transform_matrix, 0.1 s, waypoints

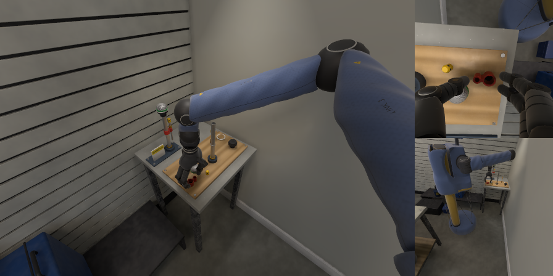R 595 181 814, -2 1 -100, -87 50 2, 62, tips 0 -42 176, 15 42 179, -15 42 179. Base. Head 11 40. Camera 140 15 1465, 75 15 -65, 20 -98 0
matrix: -0.499 -0.867 -0.017 0.595 -0.867 0.498 0.014 0.181 -0.004 0.022 -1.000 0.814; gripper: 0.062; thumb: 0.000 -0.042 0.176; index: 0.015 0.042 0.179; middle: -0.015 0.042 0.179
base: 0.000 0.000 0.000
head: 0.200 0.701

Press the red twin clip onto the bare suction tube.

matrix: -0.488 -0.873 -0.011 0.594 -0.873 0.487 0.023 0.181 -0.014 0.021 -1.000 0.802; thumb: 0.000 -0.043 0.176
head: 0.193 0.705
